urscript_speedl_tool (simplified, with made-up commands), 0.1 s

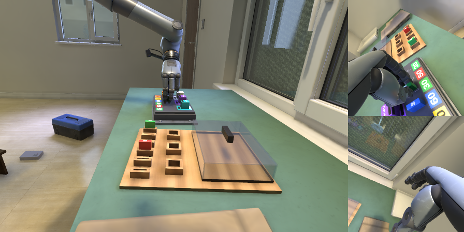R 63 -314 253, 0 100 0, 99 0 -13, 96, tips 17 -13 122, 29 106 124, 6 107 125, -18 107 121. L -15 201 722, 2 100 -8, -11 9 99, 2, tips 16 -38 123, 24 -56 124, 6 -56 124, -14 -43 56. Camera 1054, 2 36 93, 100 -5 0

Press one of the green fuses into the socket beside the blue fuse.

right: speedl(in_tool([0.000, 0.000, 0.000, 0.00, 0.00, 0.00]), a=5)
right: rq_move(0)
right: set_thumb([0.000, 0.000, 0.000])
right: set_index([0.000, 0.000, 0.000])
right: set_middle([0.000, 0.000, 0.000])
right: set_ring([0.000, 0.000, 0.000])
left: speedl(in_tool([0.000, 0.000, 0.000, 0.00, 0.00, 0.00]), a=5)
left: rq_move(255)
left: set_thumb([0.000, 0.000, 0.000])
left: set_index([0.000, 0.000, 0.000])
left: set_middle([0.000, 0.000, 0.000])
left: set_ring([0.000, 0.000, 0.000])
